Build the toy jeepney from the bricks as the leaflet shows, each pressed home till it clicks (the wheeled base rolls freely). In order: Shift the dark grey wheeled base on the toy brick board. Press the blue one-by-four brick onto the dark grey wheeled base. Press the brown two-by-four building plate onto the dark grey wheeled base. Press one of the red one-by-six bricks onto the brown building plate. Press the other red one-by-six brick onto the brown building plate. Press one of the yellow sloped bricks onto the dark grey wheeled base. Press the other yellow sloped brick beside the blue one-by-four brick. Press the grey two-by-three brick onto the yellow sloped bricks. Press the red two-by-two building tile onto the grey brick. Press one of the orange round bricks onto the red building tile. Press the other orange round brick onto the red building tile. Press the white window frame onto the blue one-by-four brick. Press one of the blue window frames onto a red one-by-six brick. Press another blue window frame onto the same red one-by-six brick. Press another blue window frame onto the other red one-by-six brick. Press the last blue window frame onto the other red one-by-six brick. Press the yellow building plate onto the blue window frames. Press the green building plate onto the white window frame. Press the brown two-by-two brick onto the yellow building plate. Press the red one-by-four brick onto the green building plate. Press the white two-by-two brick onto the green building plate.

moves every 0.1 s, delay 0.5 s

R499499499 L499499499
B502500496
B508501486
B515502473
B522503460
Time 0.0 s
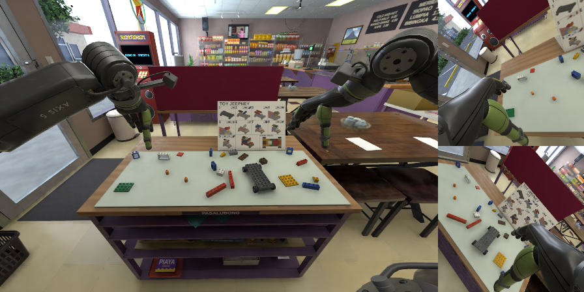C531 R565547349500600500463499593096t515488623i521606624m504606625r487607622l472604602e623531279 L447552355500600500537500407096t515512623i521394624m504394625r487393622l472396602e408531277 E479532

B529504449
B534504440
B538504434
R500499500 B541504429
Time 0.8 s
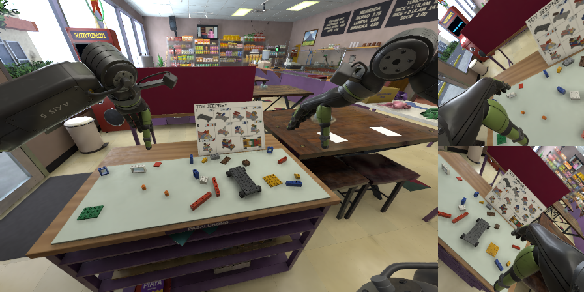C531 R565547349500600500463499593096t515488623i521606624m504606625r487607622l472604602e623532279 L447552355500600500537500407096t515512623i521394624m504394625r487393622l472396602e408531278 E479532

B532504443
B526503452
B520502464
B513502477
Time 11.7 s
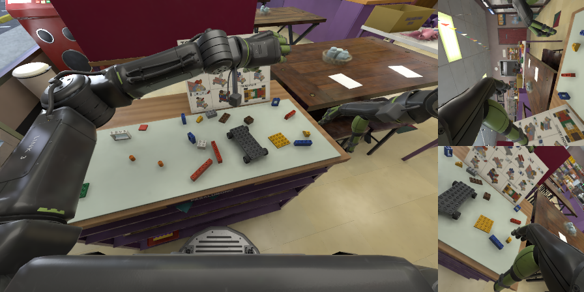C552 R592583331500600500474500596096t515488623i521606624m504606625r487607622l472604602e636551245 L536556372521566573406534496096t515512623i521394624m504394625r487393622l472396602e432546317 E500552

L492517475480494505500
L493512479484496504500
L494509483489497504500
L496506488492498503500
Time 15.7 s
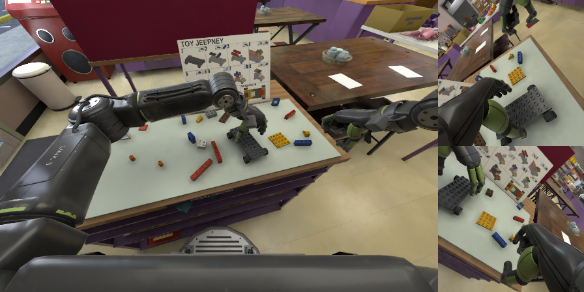C552 R592589331501600500473500596023t517521607i517573607m506544574r490540565l479539559e636551244 L529598343500600500411500455086t515503625i521403625m504402625r488401622l472401605e433559317 E500552

R500499499t500501500i499500500m501500500r500500499l501500500
Ri499502501r500500501
Rm500500501r500500501l500500501
hold
hold
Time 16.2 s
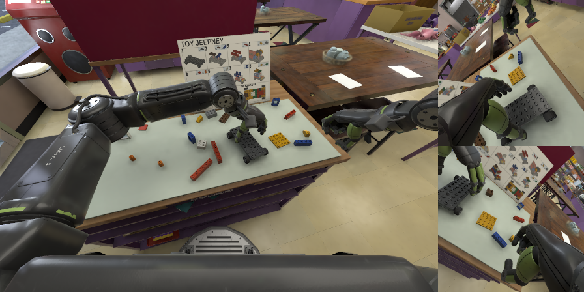C552 R592589331501600500473500596016t517524606i518568607m506544574r490540566l478539559e636551244 L529598343500600500411500455087t515504625i521402625m504402625r488401622l472401605e433559317 E500552

L499506499t500496500i500506500m500505500r500505500l501504502e500500500
L500512499l501508503
R499498500 L500513499i500506500m500505500r500505500
L500513499t500497499i500504500m500505500r500505500l500502501
L499511499t500497500l500501501
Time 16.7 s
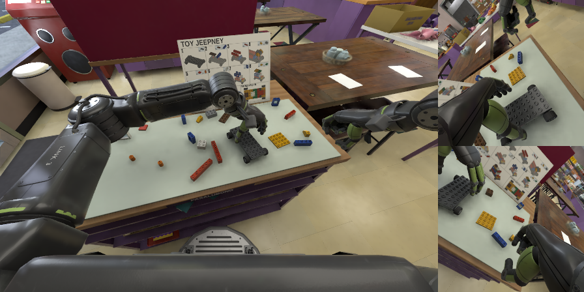C552 R592589331501600500473500596017t517524606i517570608m506543574r490540566l478539560e636551244 L529598343500600500411500455087t515504625i521402625m504402625r488401622l472401605e433559317 E500552

L499508499t500496500m500503500
L499504499t500495500i500503500
Lt499500500i500501500
Lt500499500i500499500
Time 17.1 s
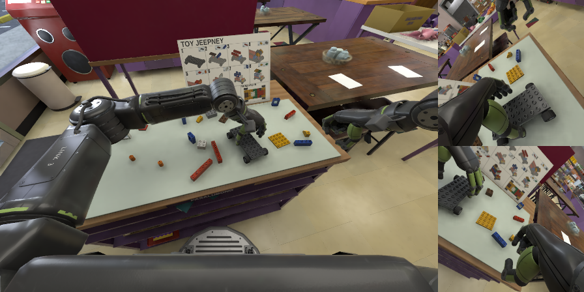C552 R592589331501600500473500596017t517524606i517570608m506543574r490540566l478539560e636551244 L529602343500600500411500455078t515500625i521408625m504406625r488406622l473408608e433560317 E500552

Lt500501500
Lt500496500i500506500m500505500r500505500l500506501
Lt500496500i500506500
Lt500496500i500506500m500505500r500505500l500505500
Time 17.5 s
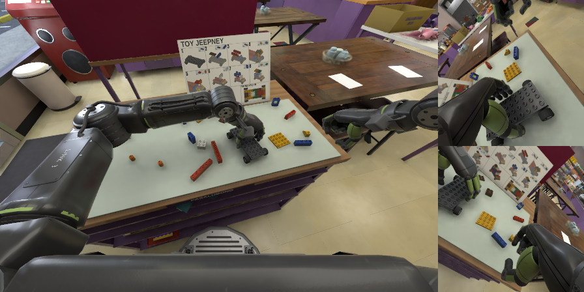C552 R592589331501600500473500596017t517524606i517570608m506543574r490540566l478539560e636551244 L529606343500600500411500455070t515496625i521411625m504410625r488410622l473409608e433563317 E500552

Lt500496500i500499500m500505500r500505500l500504500
Lt500501500i500499500m500505500r500505500l500504500
Lt500497500i500503500m500501500r500506500
Lt500487500i500508500m500502500r500501500
Lt501477498i500512499m500503499r500501500
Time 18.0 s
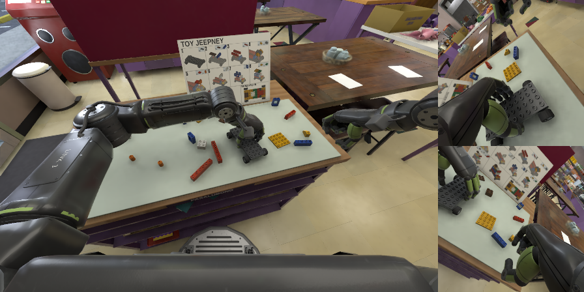C552 R592589331501600500473500596017t517524606i517570608m506543574r490540566l478539560e636551244 L529606343500600500411500455062t515493625i521416625m504415625r488415622l473415609e433563317 E500552

Lt501476497m500504499r500502500
Lt501476497i500512499m500506499l500502500
Lt500478497m500507499
Li500514499
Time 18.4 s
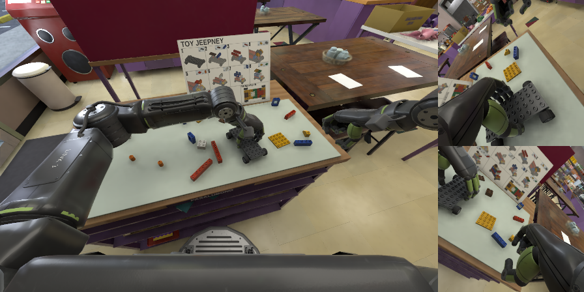C552 R592589331501600500473500596017t517524606i517570608m506543574r490540566l478539560e636551244 L529606343500600500411500455062t515493624i521417625m504417625r488418622l473419609e433563317 E500552

hold
L499498499500499500500
L499492501500497500500
L499485504500492500500
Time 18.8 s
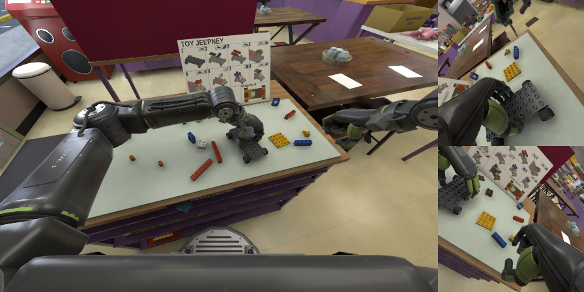C552 R592589331501600500473500596017t517524606i517570608m506543574r490540566l478539560e636551244 L529606343500600500411500455058t516490625i521417625m504417625r487417622l473421609e433563317 E500552

L498486509500480500500
L498491514500468500500
L498496516500462500500
L498498516501461500500e522493503
L497500516501461501500e527493503
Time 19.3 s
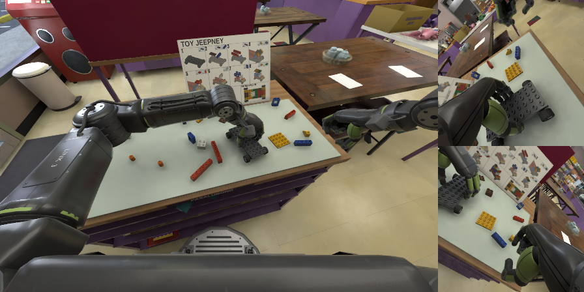C552 R592589331501600500473500596017t517524606i517570608m506543574r490540566l478539560e636551244 L529605344500600500412500452058t516491625i521417625m504417625r487417622l473421609e433562317 E500552

L497502516500464501500e527499501
L498507510500474500500e522503500
R499498499 L499510505501485500500
L498511501500493500500t499478497i499513499
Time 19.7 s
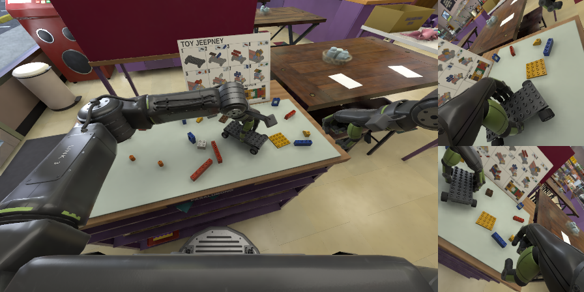C552 R592589331501600500473500596017t517524606i517570608m506543574r490540566l478539560e636551244 L529602350500600499445500417058t516491625i521417625m504417625r487417622l473421609e437559318 E500552

L499504500
L499501499
hold
hold
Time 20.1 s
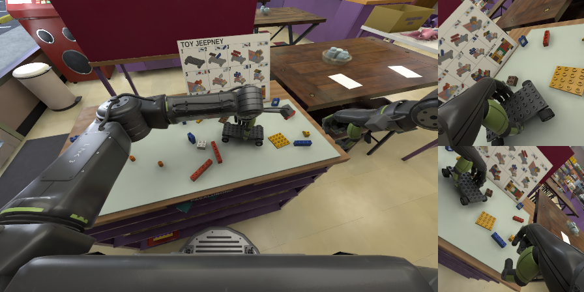C552 R592590331501600500473500596017t517524606i517570608m506543574r490540566l478539560e636551244 L528604356500600500488500401058t516491625i521417625m504417625r487417622l473421609e447558319 E500552

Lt499489500i500506500m500503500r500502500
L500499499t500501500i500501500m500501500r500500501
Lt500502500i500498500m500498500r500498500l500498500
L499499499t500504500i500496500m500496500r500495500l500496500
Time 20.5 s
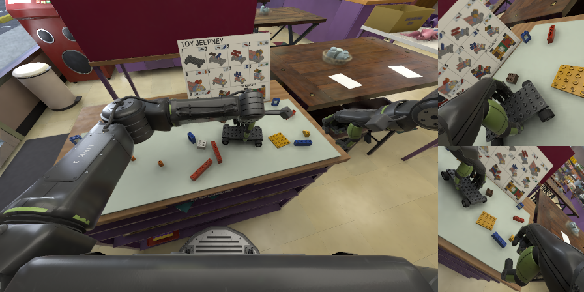C552 R592589331501600500473500596017t517524606i517570608m506543574r490540566l478539560e636551244 L528607356500600500492500400058t515491624i521418625m504417625r487417622l473421609e449560319 E500552

L499497499t500509500i500489500m500489500r500489499l500487498
L499495499t500511500i500487500m500488500r500488500l500486498
L499489499t500507500i500491500
L499484499i500497500m500497500r500496500
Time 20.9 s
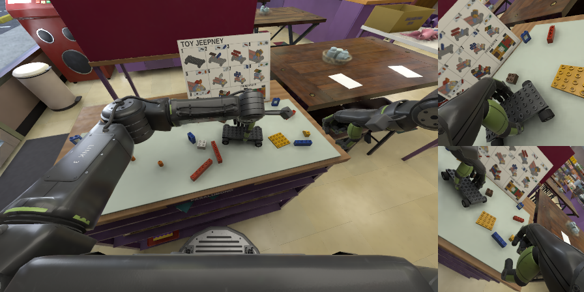C552 R592589331501600500473500596017t517524606i517570608m506543574r490540566l478539560e636551244 L528606356500600500491500400062t515493625i521416625m504416625r487416622l473420609e449560318 E500552

L499479500l500497499
L499478499
L499485499
hold
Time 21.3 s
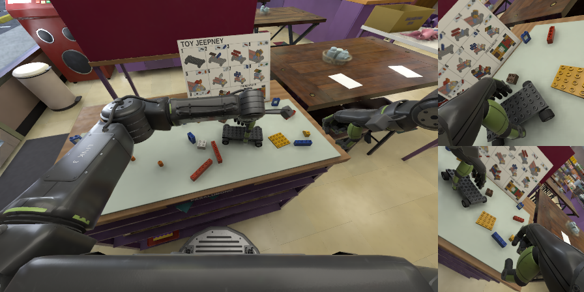C552 R592589331501600500473500596017t517524606i517570608m506543574r490540566l478539560e636551244 L528605356500600500491500400082t515502625i521405626m504405626r487405622l472407608e449559318 E500552

hold
hold
Lm500501500
Lt500502500i499497500m500514498r500507500l500501501
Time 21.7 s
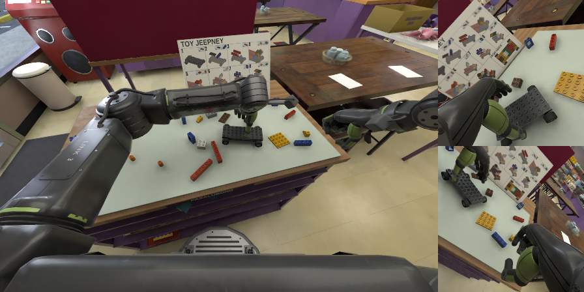C552 R592589331501600500473500596017t517524606i517570608m506543574r490540566l478539560e636551244 L528597356500600500491500400085t515503625i521403626m504404626r487403622l472403606e449556319 E500552

Lt500505499i497494499m501540482r501534491l502520504
Lt500508499i495492499m502547463r502553469l506548493
Lt500507498m502535453r502545451l507556467
Lt500505499r502522456l504535454
Lr501505475
Ll499499483
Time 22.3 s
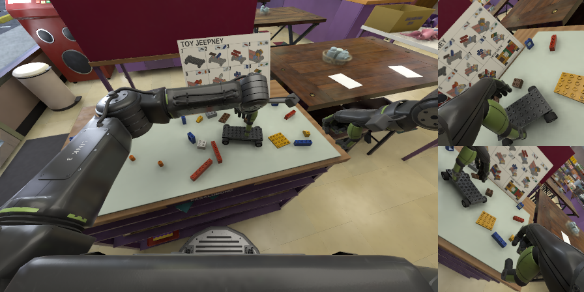C552 R592589331501600500473500596017t517524606i517570608m506543574r490540566l478539560e636551244 L528597356500600500491500400084t515504625i521403626m504407625r487404622l472403606e449555319 E500552

Lm500500499r500500498l500499494
R498500501t500497500i500503500 L499496499t500492502i499508501r500500498l501500496
R496502506500501500500 L499488499500501500500t500488501i499512501
R493507512500504500500 L494482497500504500500t500488501i500512500
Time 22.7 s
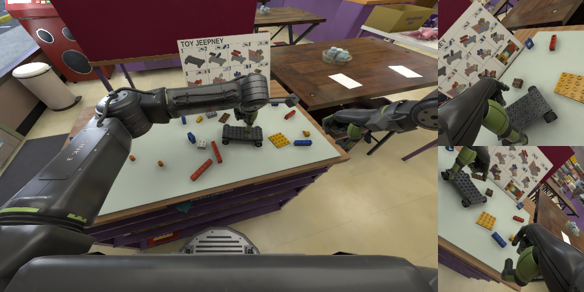C552 R592589331501600500473500596017t517524606i517570608m506543574r490540566l478539560e636551244 L528597356500600500491500400071t515512623i516396624m506456576r490460572l479463571e449555319 E500552

R490517520500509500500 L480482493500509500500t500490498e474489500
R487526525501513500500 L465486488500515500500t500490493i500508489
R487528525501513500500 L455491484500521500500t500488486i500512482
R489525521501511500500 L450495482500525500500t501489485i501510484
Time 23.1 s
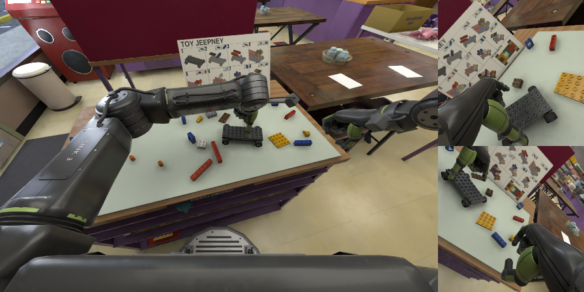C552 R592590332501600500473500596019t517523606i517571608m506543574r490540566l478539560e636551245 L528596356500600500491500400065t515509624i515402626m506457575r490460567l479461560e449554319 E500552

R493520513501508500500 L448497480500528500500t501489488i501509491
R497514505501504500500 L448496480500530499500t500495496i500499500
R499507501 L449496480499530499500t500495498i500503499m500500498r500500499l500499499e440504467
L449497481499530500500t501495499i501504500m500500499r500499500l500499500
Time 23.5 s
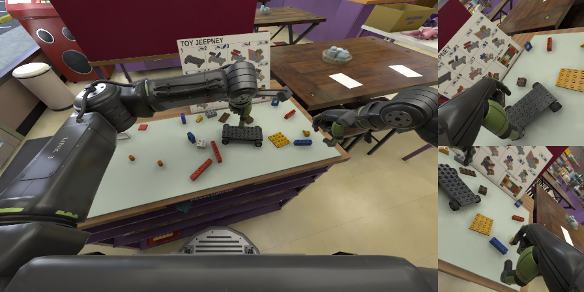C552 R588597340500600499485501599021t517522606i517572608m506543574r490540566l478539560e635551254 L520589353500600500478500402046t515495622i515413624m506457575r490460566l479461560e438551318 E500552

L448497482500530500500t501496499i501506499m500500501
L449497482499529500500m500500501r500500501
L451496482499526500500t500501499i500502499
L455498484499522500500t500496499i501506498m500500497r500500498l500500498
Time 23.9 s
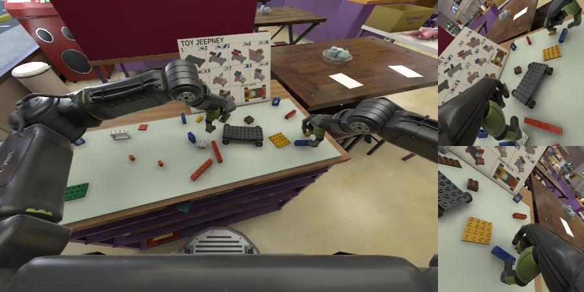C552 R586606346500600500497500600021t517522606i517573608m506543574r490540566l478539560e634553262 L498588345500600501441501420026t516482607i516425608m506457575r490460566l479461560e410554309 E500552

L462500486499517500500t500501500i500501500m501500500r500500499l500501500
L470502489500512500500t500500501i500498501m500500501r500500501
L482506493500507500500r500500501
L491508497499504500500
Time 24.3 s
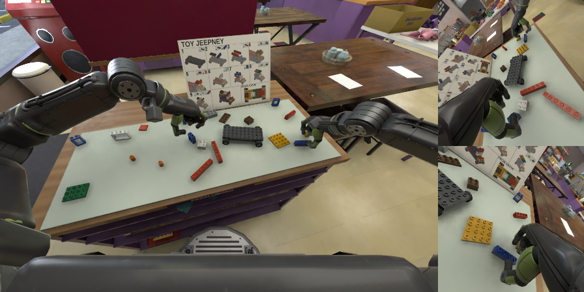C552 R586608347500600500497500600021t517522606i517573608m506543574r490540566l478539560e634553263 L474587336500600500409500458019t517477606i517429608m506457574r490460566l479460560e386557289 E500552

L496506499
hold
hold
hold
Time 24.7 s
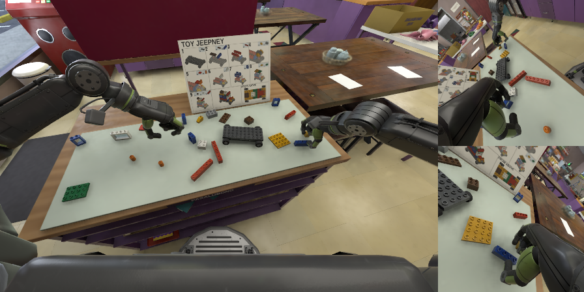C552 R586608347500600500497500600021t517522606i517573608m506543574r490540566l478539560e634553263 L460587331500600501402500478018t517477606i517431607m507457574r490460565l478461559e380558281 E500552

hold
hold
L501499500
hold
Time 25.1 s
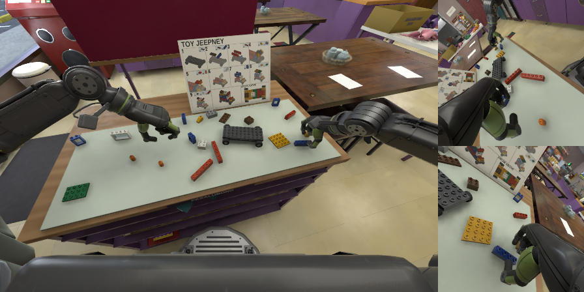C552 R586608347500600500497500600021t517522606i517573608m506543574r490540566l478539560e634553263 L457590330500600500402500482019t517477607i517429608m506457575r490460566l478461560e379559279 E500552

hold
R502506499500501500500t500502500i500497500
R503513499t501511500i501490500
R502514500t500503499i500497499m500500499r500500499l501500499
R501511500t500502500i500496500m500501500r500501500l501500500
R500506499t500505500i500495500m500500501r500501500
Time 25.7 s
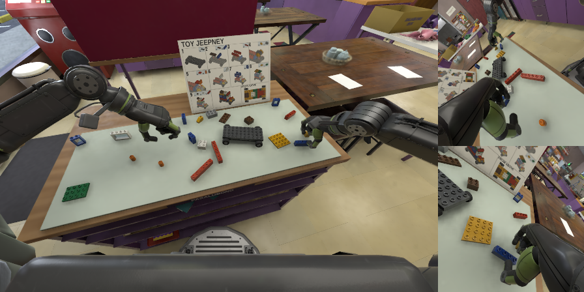C552 R586608347500600500497500600021t517522606i517573608m506543574r490540566l478539560e634553263 L457590330500600500402500482019t517477607i517429608m506457575r490460566l478461560e380559279 E500552

Ri501495500m500500501r500500501
Rt501502500i501495500
Rt500501500
Rt500501500
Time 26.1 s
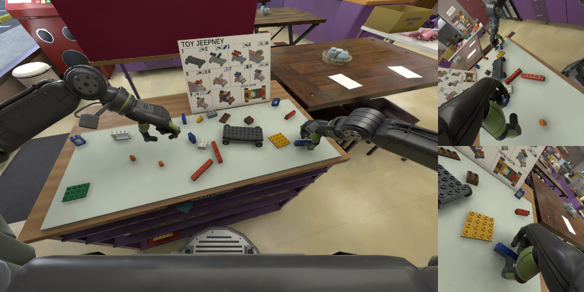C552 R587613347500600500498500600014t517527606i517567607m506544574r490540566l479539559e634554263 L458590330500600500402500482019t517477607i517429608m506457575r490460566l478461560e380559279 E500552

R500500500t500501500
Rt500500499i500497499m500500499r500500499l500500499
Rt501503498i501494498m500500497r500500497l500500497
R499497499t501504497i501494497
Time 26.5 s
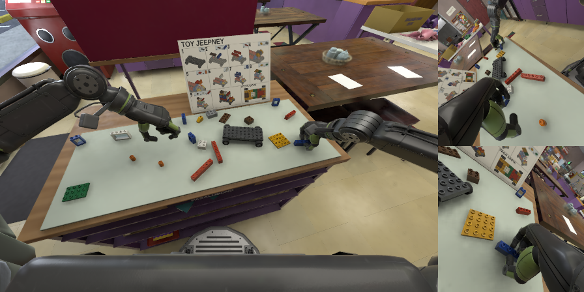C552 R587614347500600500498500600006t518531607i518562608m506543575r490540567l479539560e634554263 L458590330500600500402500482019t517477607i517429608m506457575r490460566l478461560e380559279 E500552

R499490499m500500497r500500497
R498480500500497500500t500506498i501494497m500500497r500500497l501500498
R492472501500491500500i501493497m500500497r500500497l501501498
R482470502500484500500m500500497r500500497l501501498
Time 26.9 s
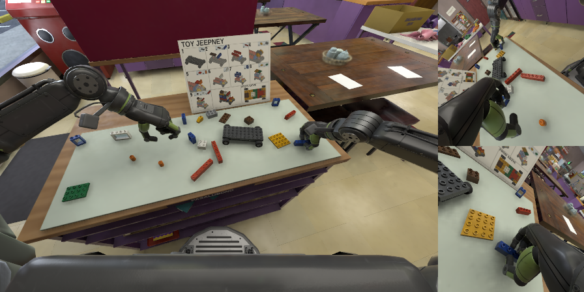C552 R587614347500600500498500600005t517532606i518559608m506543573r490540565l479539558e634554263 L458590330500600500402500482019t517477607i517429608m506457575r490460566l478461560e380559279 E500552

R466477505499477500500m500500497r500500497l500500498
R453486507499472500500e490494529 Le500501500
R448492508500469500500m500500497r500501497l500500498e486494533
R448494508500467500500 Le499498499
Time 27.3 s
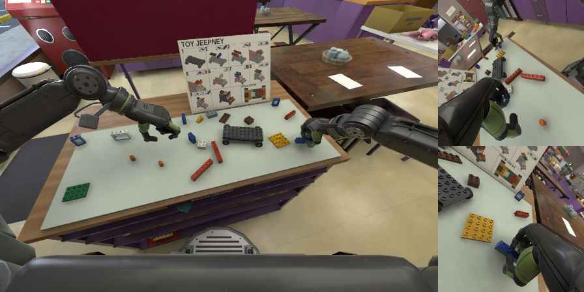C552 R585607347500600500492500600004t518533606i519559608m506544569r490540562l479540555e634553263 L457590330500600500402500482019t517477607i517429608m506457575r490460566l478461560e380559279 E500552

R449495507500466500500m500500497l500501498
R450495507500466500500
R449495507500467500500m500501498r499501499l500501499
R449495507500467501500
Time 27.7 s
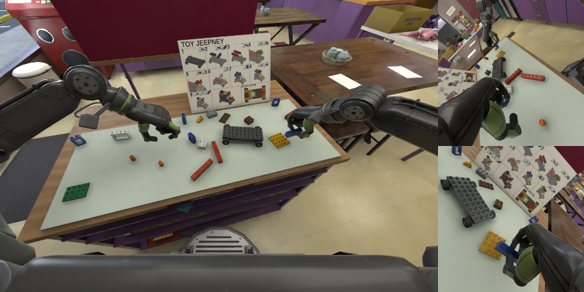C552 R570600349500600499459501591004t518533606i518559608m506544567r490540559l479540554e631551270 L457590330500600500402500482019t517477607i517429608m506457575r490460566l478461560e380559279 E500552

R451495506500470501500
R453496506501474500500r500501499
R460500505501479500500e466502528
R469505503500485501500 Le500500500
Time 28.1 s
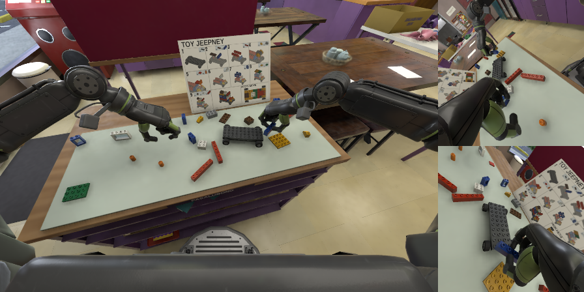C552 R545598353501600499416501554004t518533606i518559608m506544563r490541557l479541551e619551291 L458590330500600500402500482019t517477607i517429608m506457575r490460566l478461560e380559279 E500552

R483510501500491501500
R495512500501495500500
R501510499
hold
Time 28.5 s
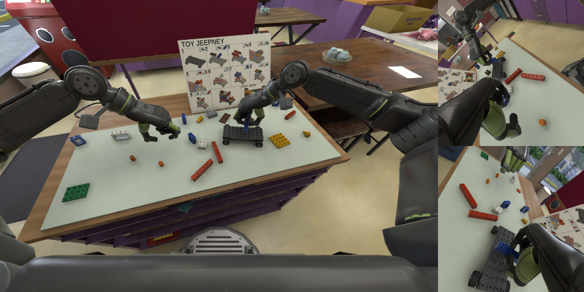C552 R526597356501600500402501520004t518533606i518559608m506545563r490542556l478541551e607553303 L458590330500600500402500482019t517477607i517429608m506457575r490460566l478461560e380558279 E500552

hold
hold
hold
hold
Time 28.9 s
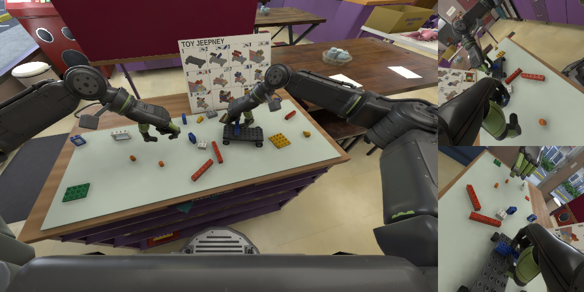C552 R520602357501600500400501507004t518533606i518559608m506545563r490542556l478541551e599554308 L458590330500600500402500482019t517477607i517429608m506457575r490460566l478461560e380558279 E500552

R502499499
hold
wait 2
R501501500500500502500
R502503501500500503500
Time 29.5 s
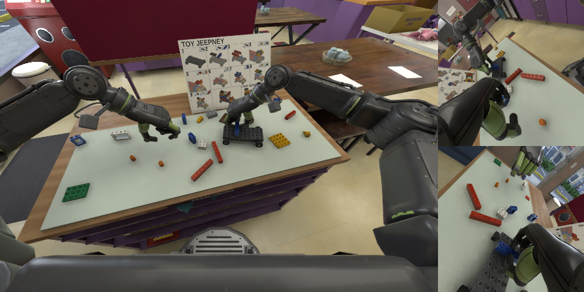C552 R520602357501600501400501507004t518533606i518559608m506545563r490542556l478541551e599555308 L458590330500600500402500482019t517477607i517429608m506457575r490460566l478461560e380558279 E500552

R502505501500501503500
R501505500
R501504499
R500502499
R500501499
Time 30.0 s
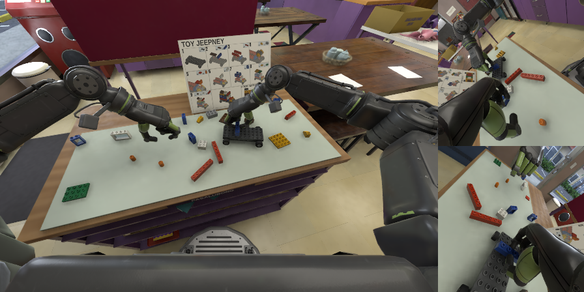C552 R520603357499600501400499507004t518533606i518559608m506545563r490542556l478541551e600556308 L458590330500600500402500482019t517477607i517429608m506457575r490460566l478461560e380558279 E500552

hold
hold
R501501499t500508496i502489494m500500501
R501503499t501511494i503487492
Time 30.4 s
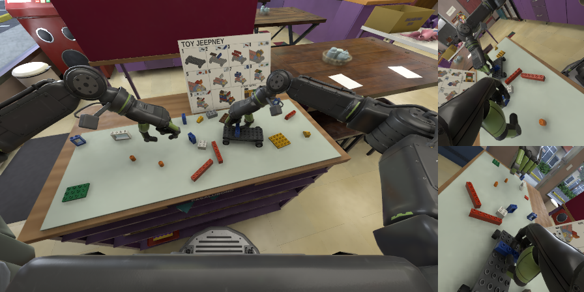C552 R520605357497600501400497508004t518533606i518559608m506545563r490542556l478541551e600557307 L458590330500600500402500482019t517477607i517429608m506457575r490460566l478461560e380558279 E500552

R501505499500499499500r500501500
R502506498t500512494i500486492m500500499
R502508497t499512495
R502509497
